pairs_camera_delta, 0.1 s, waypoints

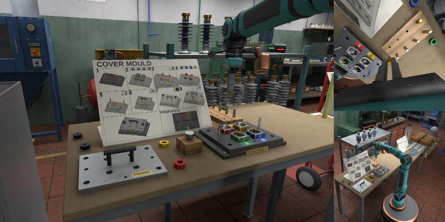R 256 -94 844, -1 95 30, 12 -30 95, 13. Base. Camera 315, 1 -95 -30

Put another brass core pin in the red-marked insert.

position x=-4 y=+43 z=-79 rotation rx=-0.1 ry=+0.0 rz=-0.2 grip=-12 | base forward=+0 left=+0 turn_left=+0.0
